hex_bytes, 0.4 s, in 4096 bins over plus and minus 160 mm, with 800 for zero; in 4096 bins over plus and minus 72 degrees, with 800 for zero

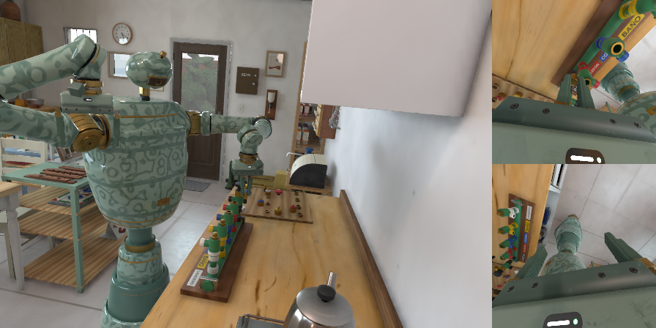R -382 177 758, 0 100 0, -90 0 -43, 110. L 31 398 1078, 1 100 1, -98 1 -20, 13. Base. Camera 619, 2 26 97, 100 -8 0

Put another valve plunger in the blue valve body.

800800800800800800000AB0AE77617FE8026B3FF5800800800
